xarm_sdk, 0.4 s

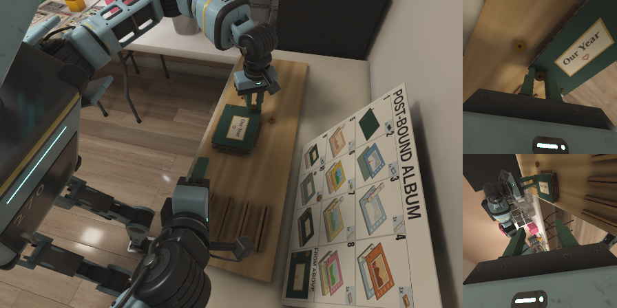R 471 41 1020, -13 90 -41, -1 -41 -91, 60. L 515 390 879, -1 0 -100, -90 -44 1, 21. Camera 589 -180 1436, -15 56 -81, 98 21 -4
right.set_servo_cartesian([471.5, 41.3, 1019.6, -114.3, 3.5, 6.7])
right.set_gripper_position(464)
left.set_servo_cartesian([515.1, 390.2, 879.4, 179.5, 0.5, -63.8])
left.set_gripper_position(160)

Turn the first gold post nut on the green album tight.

right.set_servo_cartesian([471.5, 41.3, 1019.5, -114.3, 3.6, 6.7])
left.set_servo_cartesian([515.1, 390.2, 879.4, 179.5, 0.5, -75.3])
left.set_gripper_position(0)
